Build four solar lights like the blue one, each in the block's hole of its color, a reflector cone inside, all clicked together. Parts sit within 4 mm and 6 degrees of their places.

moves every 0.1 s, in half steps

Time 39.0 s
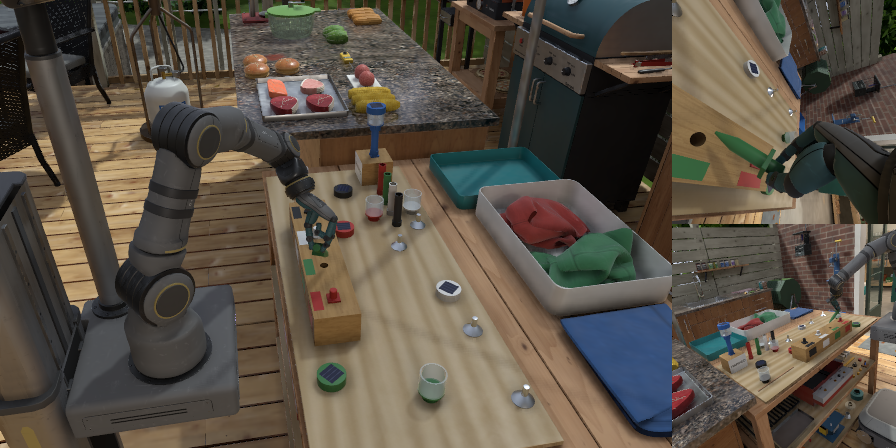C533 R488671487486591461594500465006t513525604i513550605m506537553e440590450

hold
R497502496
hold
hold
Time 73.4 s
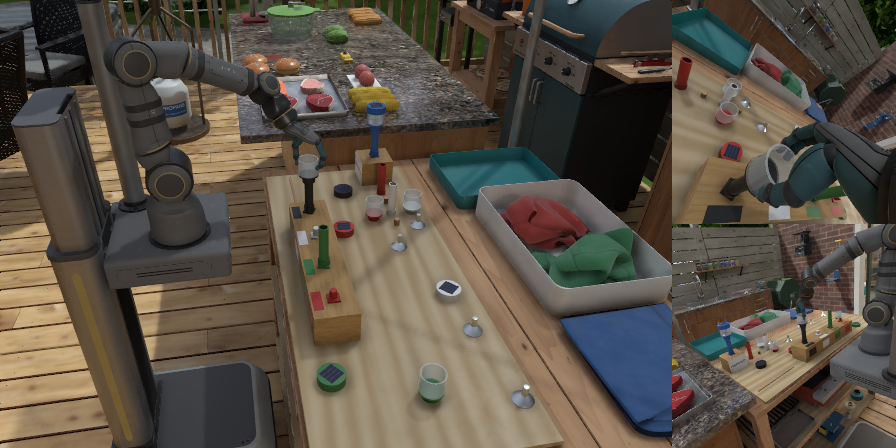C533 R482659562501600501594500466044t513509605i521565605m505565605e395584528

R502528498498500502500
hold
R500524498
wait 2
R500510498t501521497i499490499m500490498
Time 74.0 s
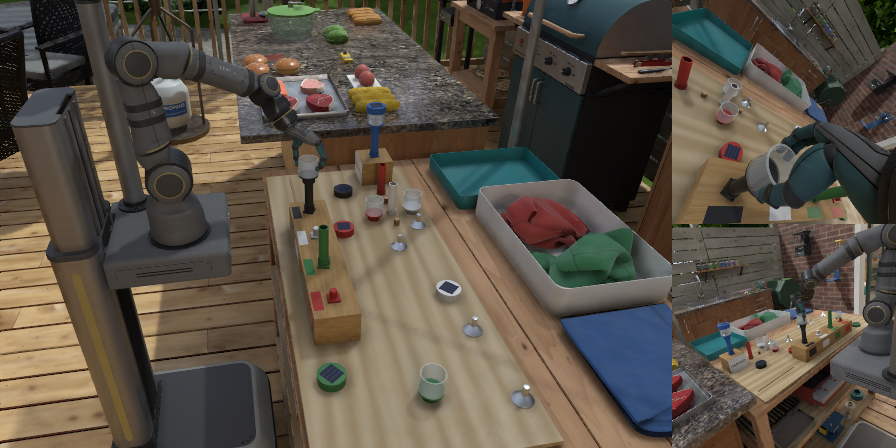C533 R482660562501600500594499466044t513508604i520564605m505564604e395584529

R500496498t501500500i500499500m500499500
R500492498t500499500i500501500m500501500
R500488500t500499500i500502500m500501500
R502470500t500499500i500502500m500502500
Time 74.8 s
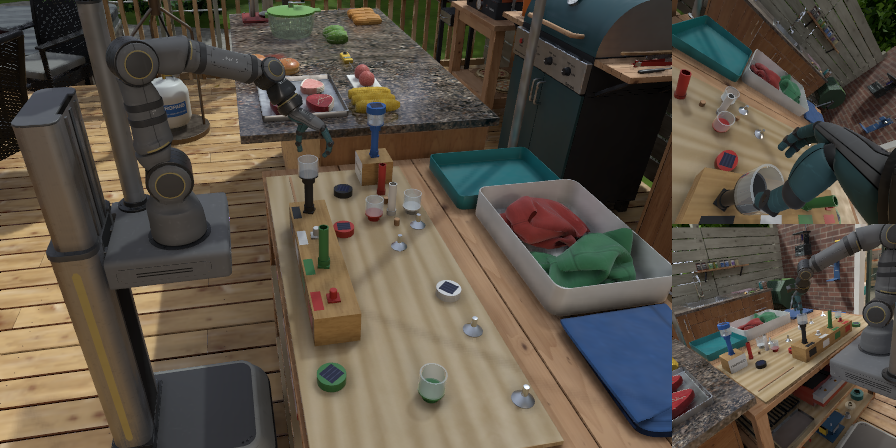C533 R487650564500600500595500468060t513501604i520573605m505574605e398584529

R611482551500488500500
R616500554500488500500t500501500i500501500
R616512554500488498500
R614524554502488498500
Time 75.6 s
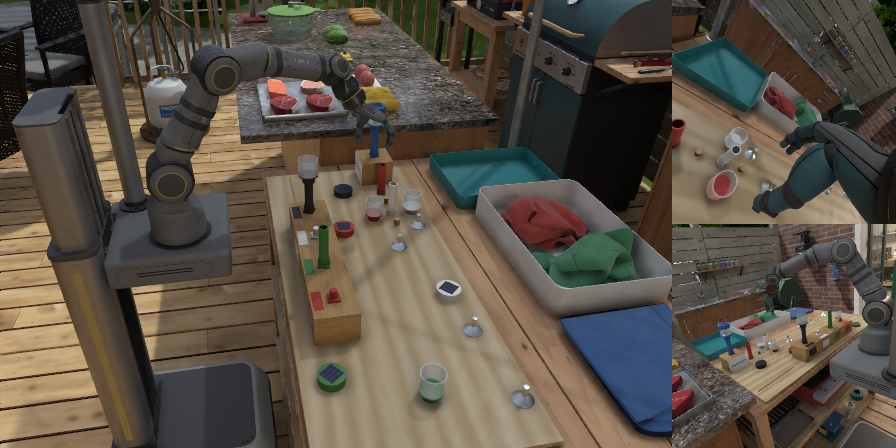C533 R524654582499600499598500481065t513500604i520578605m505578605e437594541

R583586540502488498500
R565600531500488498500
R547606522500488500500
R527600513500490500500
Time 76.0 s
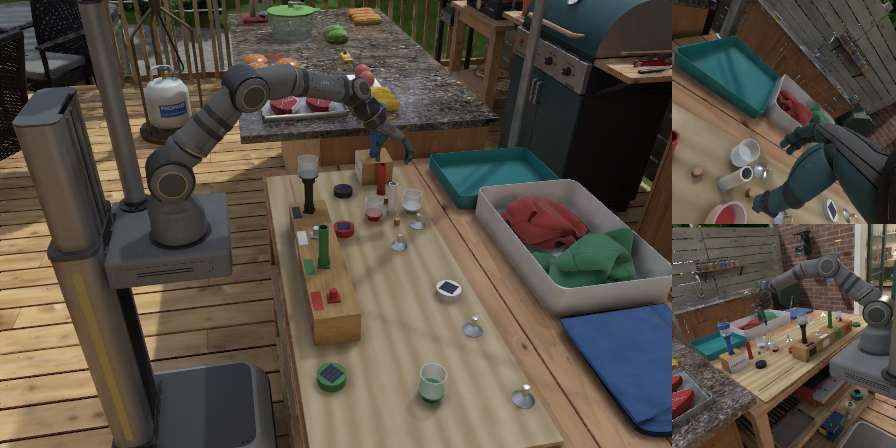C533 R538670589500600499599500487065t513500604i520578605m505578605e449606547

R513582506
R504550501502496498500
hold
hold
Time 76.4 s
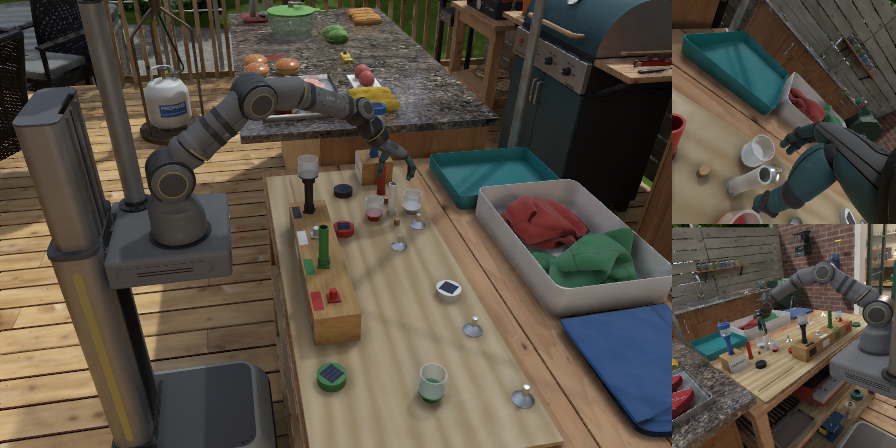C533 R540683590500600500600500491065t513500604i520578605m505578605e452610548

hold
hold
R498528498t500506500i500494500m500495500
R496554499e513516504
R496560499t500506500m500495500
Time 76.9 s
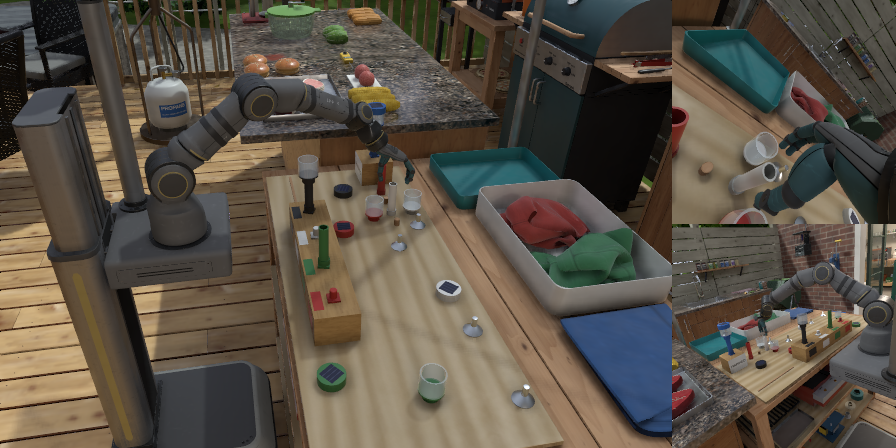C533 R540687590500600500600500491058t513504604i520574605m505574605e453611549

R500542500t500506500i500495500m500495500
R500522498t499505500i500494500m500495500
Rt499505500m500495500
Rt500505500i500495500m500495500
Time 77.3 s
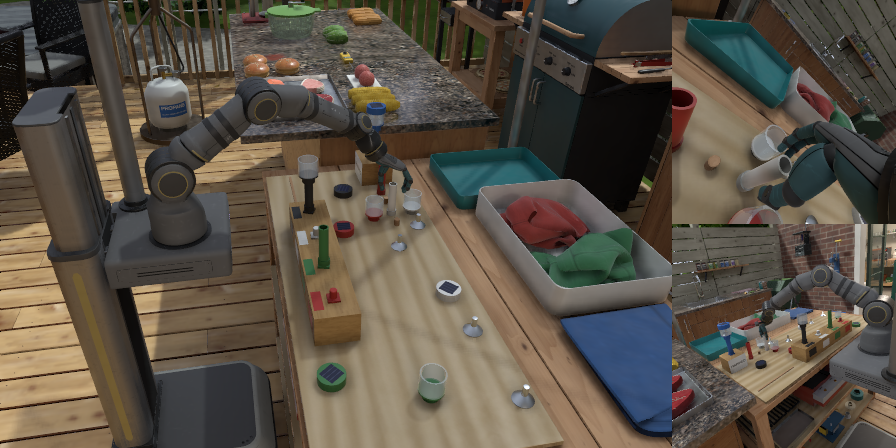C533 R540693590500600500600500491047t513509604i520568605m505570605e454613549

Rt500504500i500495500m500495500
Rt500504500i500495500m500495500
Rt500504500i500495500m500495500
Rt500504500i500495500m500495500
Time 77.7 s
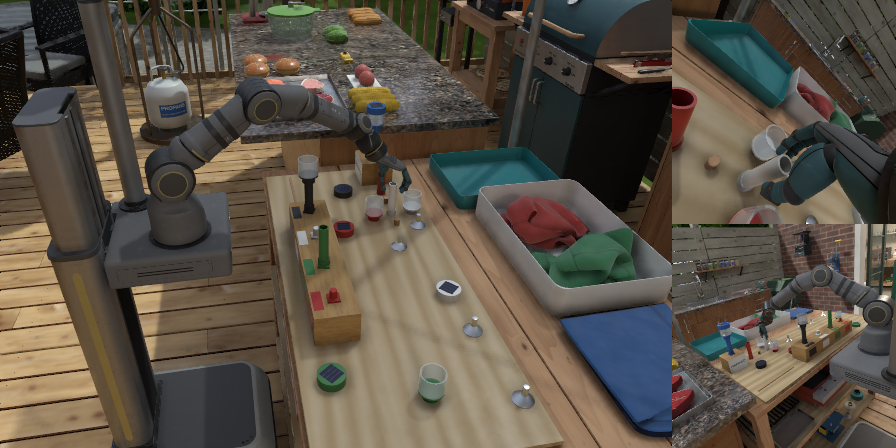C533 R540693590500600500600500491037t513514604i520563605m505564605e454613549

Rt500504500i500495500m500495500
Rt500504500i500495500m500495500
Rt500504500i500495500m500495500
Rt500504500i500495500m500495500
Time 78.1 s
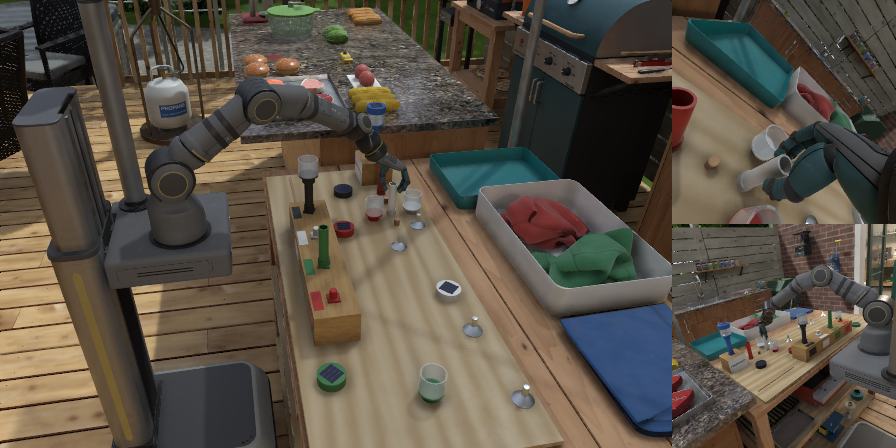C533 R540693590500600500600500491026t513519604i520556605m505557605e454613549

Rt500504500i500495500m500495500
Rt500504500i500495500m500495500
Rt500504500i500495500m500495500
Rt500499500i500500499m500495500
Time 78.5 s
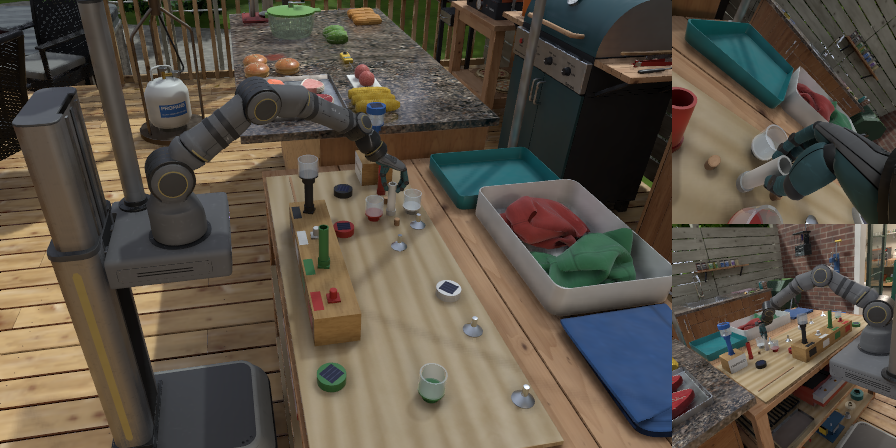C533 R540693590500600500600500491018t513521605i520552606m505552606e454613549

Rt500504499i499497499m500498499
Rt501513497i499494498m500495497
Rt502521494i498491498m500493496
Rt501517495i499493498m500494497
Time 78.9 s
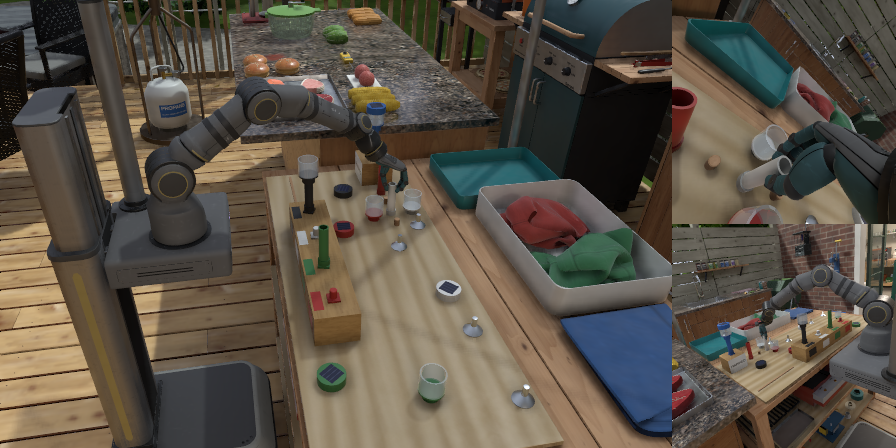C533 R540693590500600500600500491016t513523604i520551605m505550605e454613549

R500494500i499491497m500493497
R500472500
R500442498t501515496
R499408496500492500500
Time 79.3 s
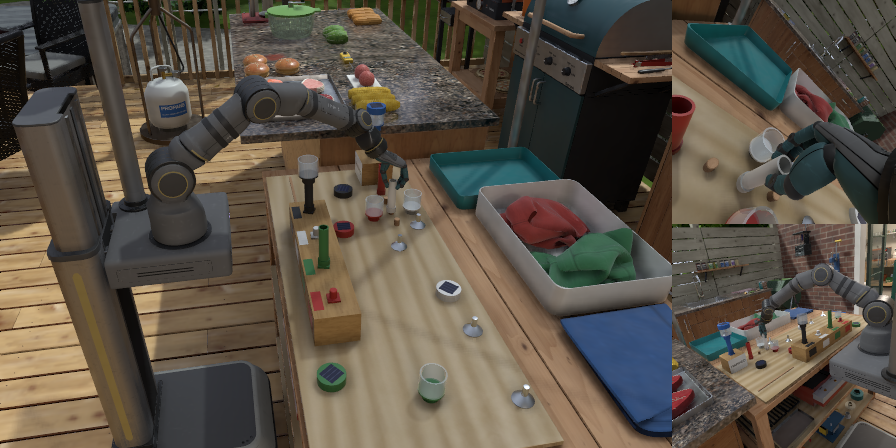C533 R540689590500600500600500491015t513523604i521551605m506551605e453612549

R496384491500484500500
R489370486500478500500
R481368477500476500500
R472372469500476502500
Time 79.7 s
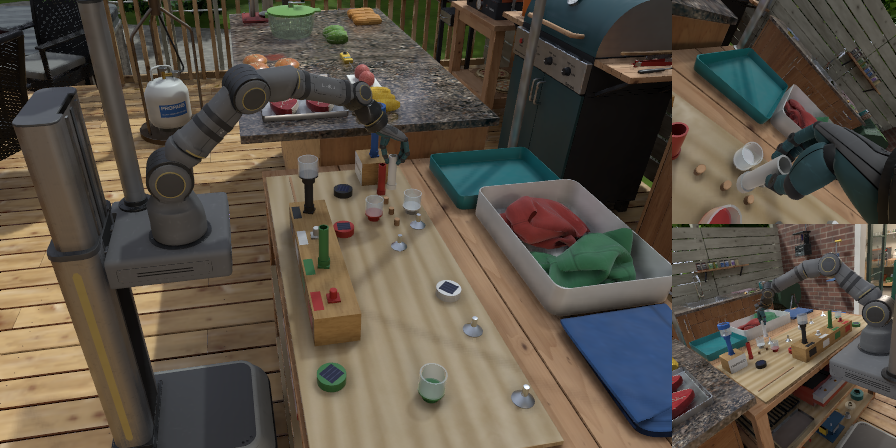C533 R539671589500600500600500501015t513523604i521550605m506551605e448603542

R464376458500476502500t502517495m499492497
R452384448500476502500t502518495i497491497
R444392437500476500500t503520493i497490496m499491496
R434406429500476500500t503522492i497489496m499490495
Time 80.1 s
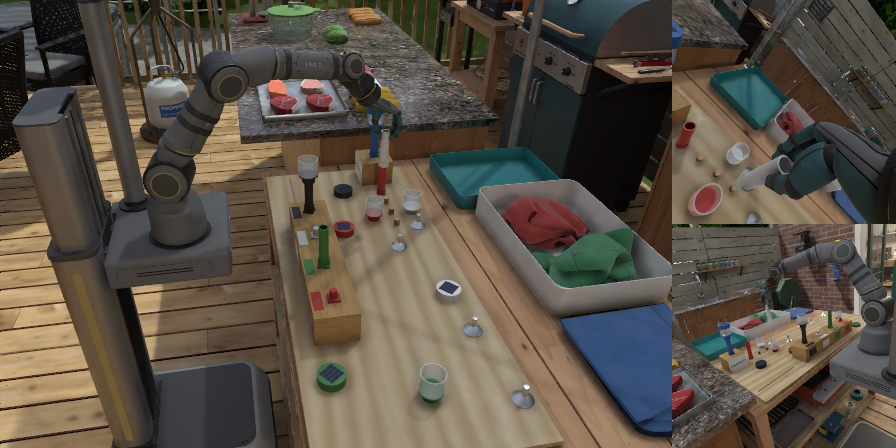C533 R530647580500600500598500518015t513523604i520551605m505551605e437593533

R428420420500476500500
R421436413500476502500i498488496
R416450408500476502500t502521493
R413468402498476502500
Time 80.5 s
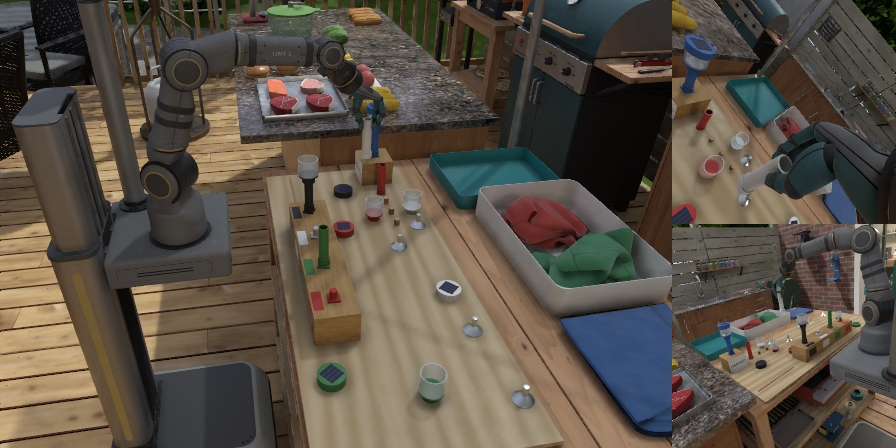C533 R519635567501600500595499531015t513524604i520551606m504550605e418585528

R410484401498478502500
R412504400500478502500
R413522402502476502500
R417544405502476502500
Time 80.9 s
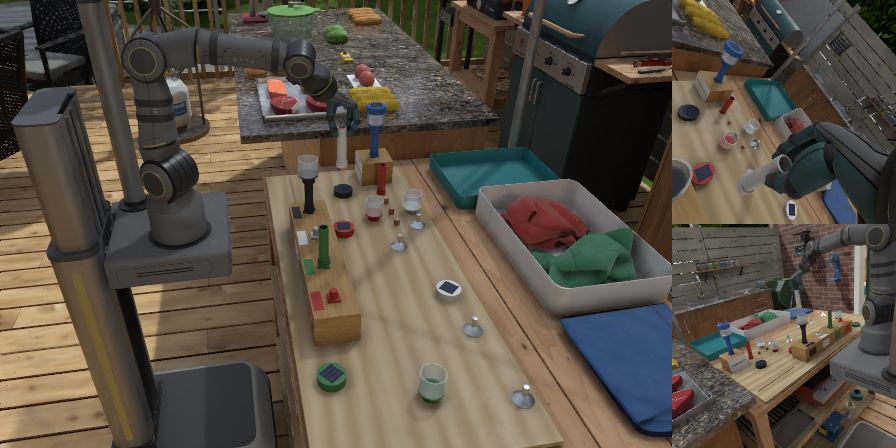C533 R503633550501600499590500544015t513524604i520551606m504550605e400584534

R423564413500476502500
R436588428500476502500
R451602444500476502500
R471602465500480500500
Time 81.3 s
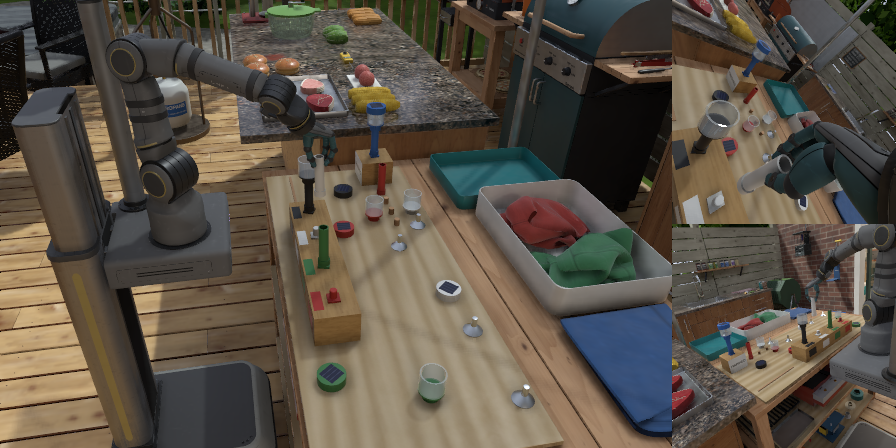C533 R488647535501600501581499558015t513524604i520551606m504550605e394585534

R487586482498484500500
R497554492498490500500
hold
hold
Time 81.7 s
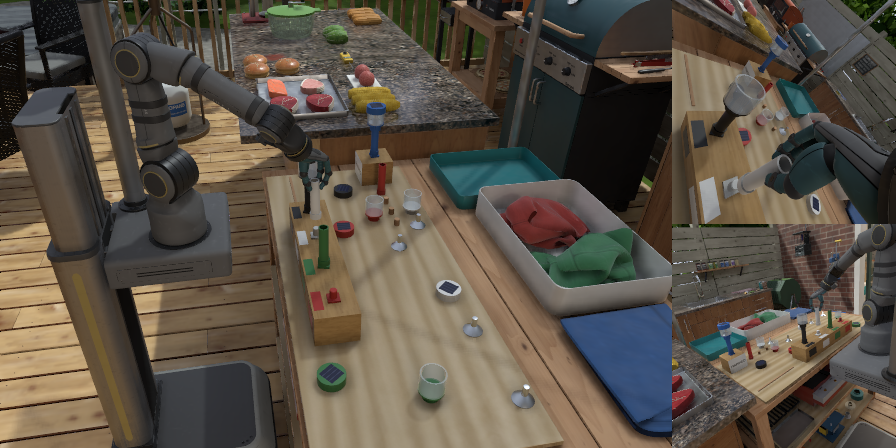C533 R486659532501600500576499564015t513524604i520551606m504550605e398584532

hold
R516524511495500515500
R531546523491500526500t501521493
R533554524487500529500
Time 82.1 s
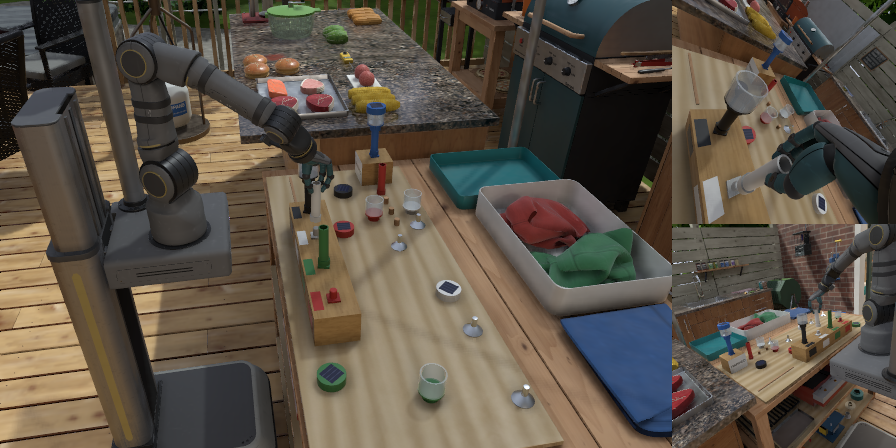C533 R488662534493600497576507564015t513524604i520551606m504550605e403584530

R521540516488500521500
R507522503492502512500
R495510495496502503500
R488502488507500493500
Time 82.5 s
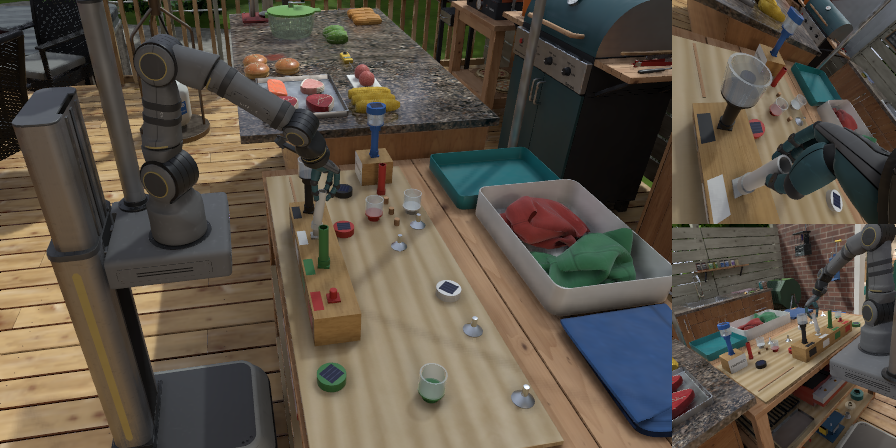C533 R490668535483598492575518563015t513524604i520551606m504550605e410584528

R483500483515500481500
R483502483520500476500
R485508484518500478500
R492518491512500486500
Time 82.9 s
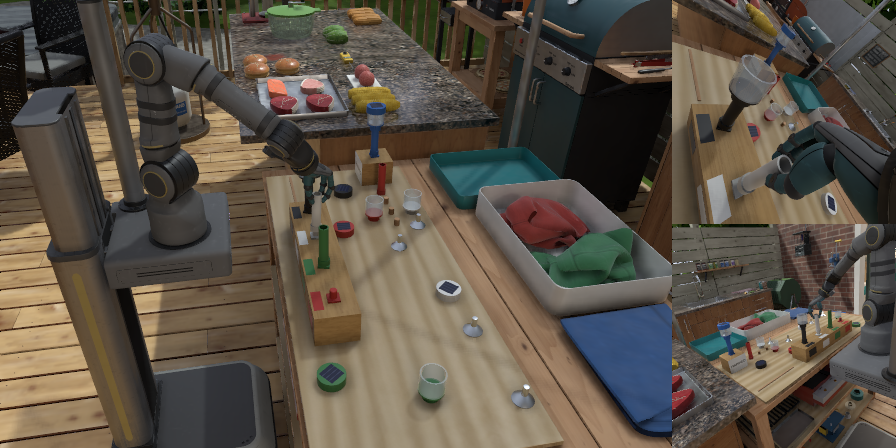C533 R488668533494600501576504564015t513524604i520551606m504550605e405584529

R497526496
R500524500
R500518500
R502514500
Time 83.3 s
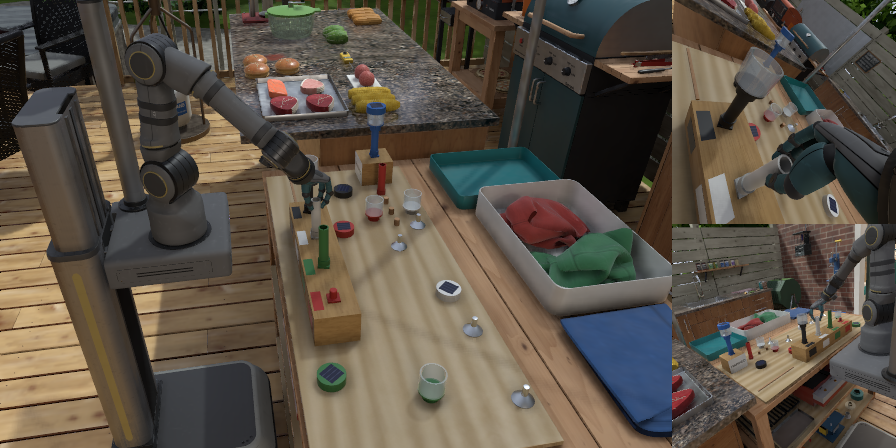C533 R487672533499600504577498564015t513523604i520551606m504550605e406584528

R502514500i498488495m501491496
hold
hold
hold
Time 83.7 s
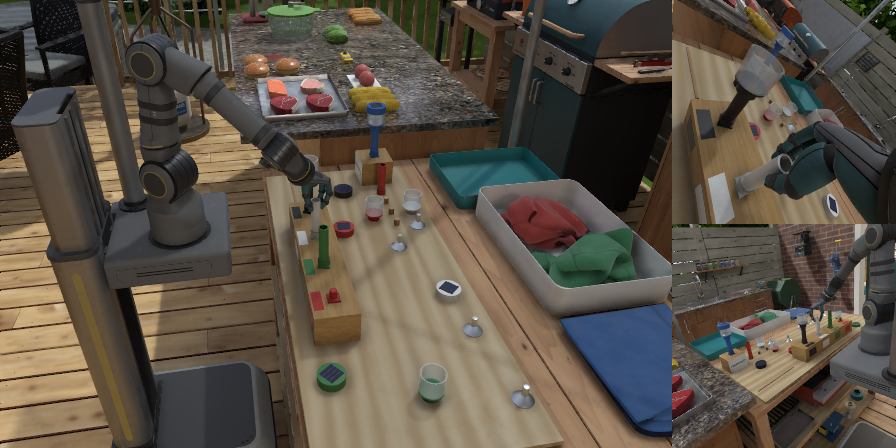C533 R487673533499600504577498564015t513523604i521550605m506550605e407584528

R500504500t500517495i498491497m499494498
R500498500t500506498i499497499m500498499
R500494500t500499500i500501500m500501500
R502490500t500499500i500501500m500501500
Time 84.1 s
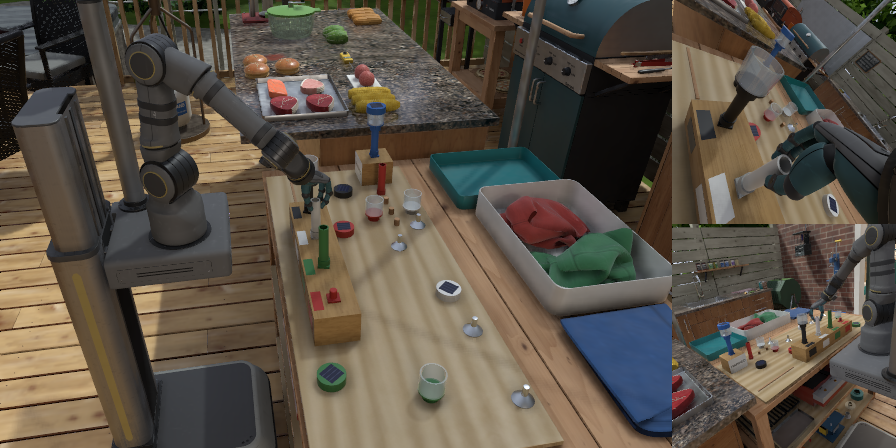C533 R487672533499600504577498564017t513522604i521551605m506551605e406584528

R502472500t500498500i500502500m500502500
R507452505t500498500i500502500m500502500
R529444525500504500500t500495500i500508500m500507500
R556448549500506500500t500491500i499512500m500512500
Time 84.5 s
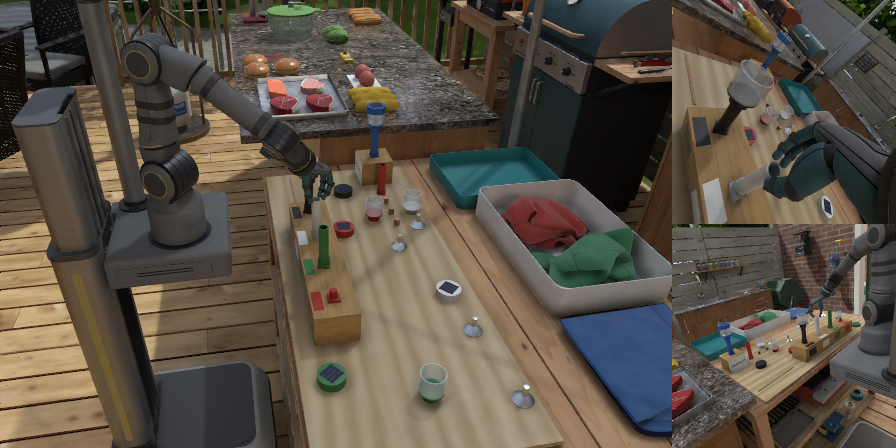C533 R488665534499600504577498564023t513519605i521554605m506554605e403584530

R580464569500508500500t500487500i499516500m500517500
R592478579500508500500t500484500i499518500m500518500
R595490582500510498500t500486500i500516500m500516500
R595496584500510498500t500491500
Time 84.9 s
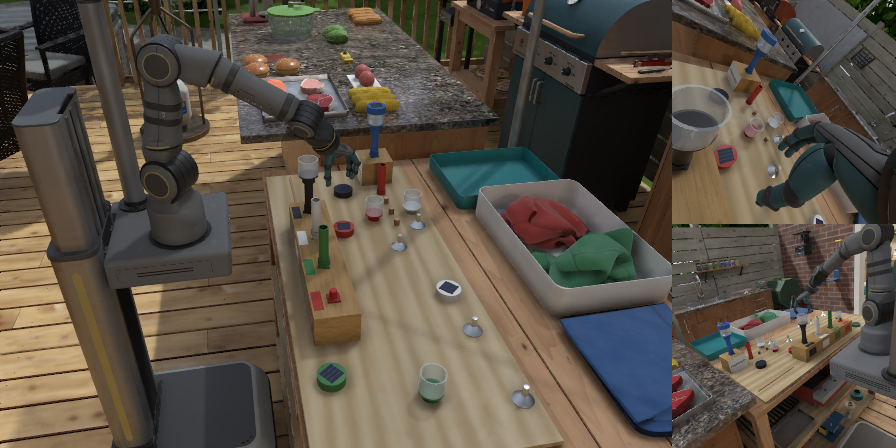C533 R503661547498600503580499560058t512503605i520574606m506574605e413584528

R595502584498510498500
R595506584498508498500t500499500
R597512584500508498500e594536503
R595516582500508498500
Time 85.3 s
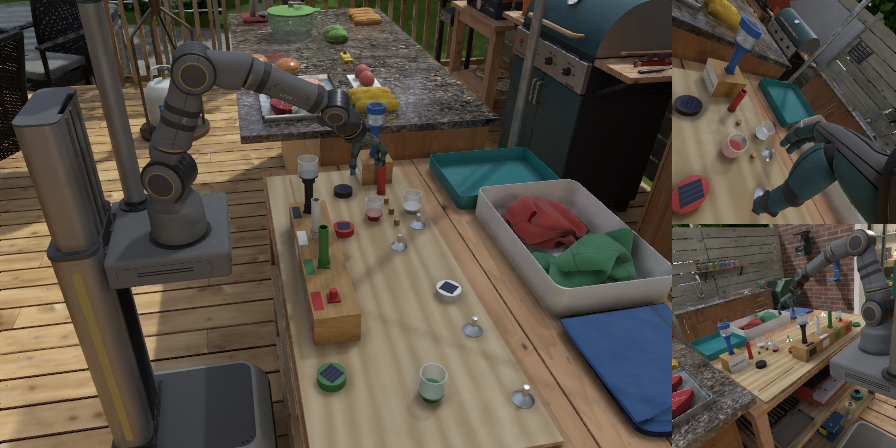C533 R518661560499600502583500556067t512499605i521579606m506579605e429588527

R594522580500510498500
R592528581498510498500
R592536579498510498500
R590544577498510498500
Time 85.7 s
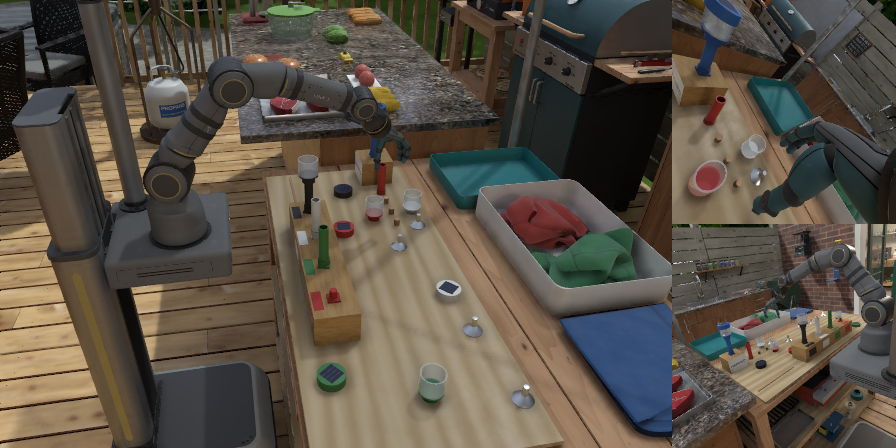C533 R536666576499600501586500551067t512499605i521579606m506579605e445599534

R585554574500508498500
R580566569500508498500
R568582559498508498500
R553592547497510496500
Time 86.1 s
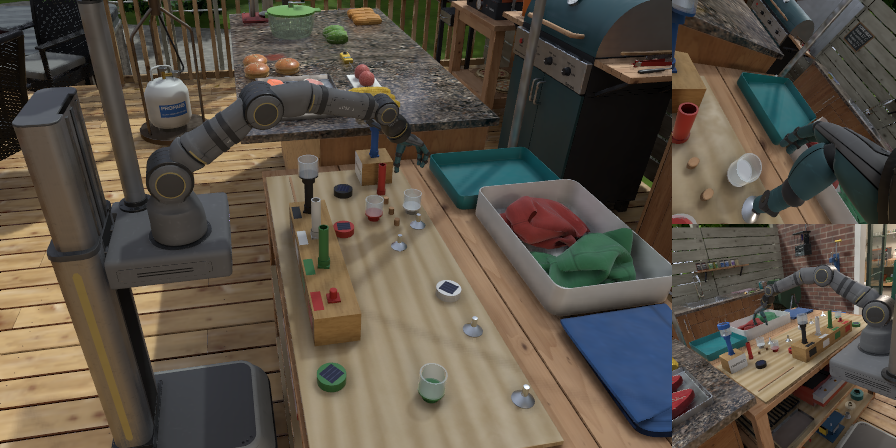C533 R551676589499600501589501546067t512499605i521579606m506579605e458616545

R534590528
R517576513500506498500
R506548501
hold
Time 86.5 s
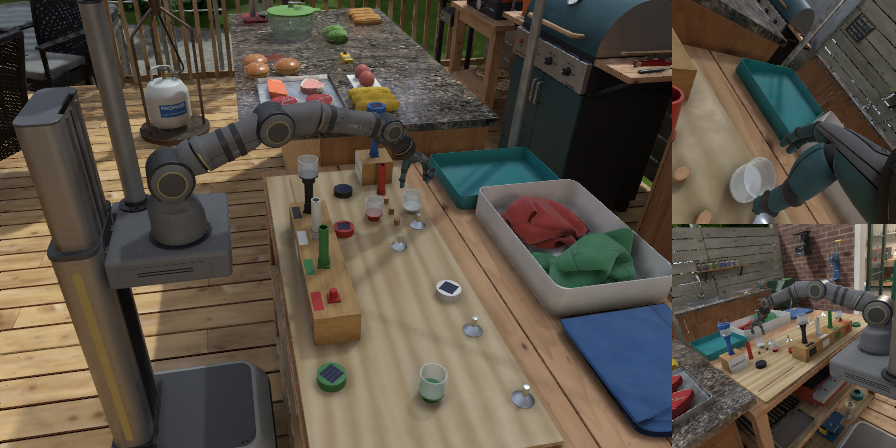C533 R555689593499600500591501543067t512499605i521579606m506579605e462628549

R500504498
hold
hold
R500530498t500501500i499498500m500497500
